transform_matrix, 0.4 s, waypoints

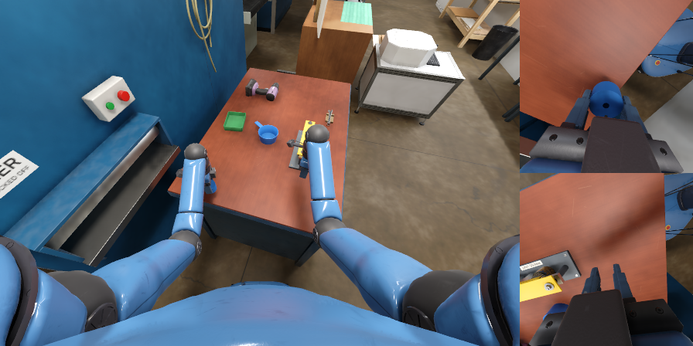R 580 -194 164, 2 0 -100, -91 41 -2, 26. L 557 230 93, 0 0 -100, -100 -10 0, 54. Base. Head 0 55. Camera 102 0 845, 57 0 -82, 0 -100 0
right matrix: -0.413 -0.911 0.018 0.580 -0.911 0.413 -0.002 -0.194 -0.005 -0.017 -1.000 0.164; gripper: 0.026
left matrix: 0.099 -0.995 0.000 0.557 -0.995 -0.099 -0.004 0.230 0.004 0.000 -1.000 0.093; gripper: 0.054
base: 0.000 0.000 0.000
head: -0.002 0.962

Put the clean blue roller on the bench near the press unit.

right matrix: -0.413 -0.911 0.018 0.580 -0.911 0.413 -0.002 -0.194 -0.006 -0.017 -1.000 0.164
left matrix: 0.098 -0.995 0.000 0.558 -0.995 -0.098 -0.003 0.230 0.003 0.000 -1.000 0.093; gripper: 0.045
base: -0.029 -0.094 0.113
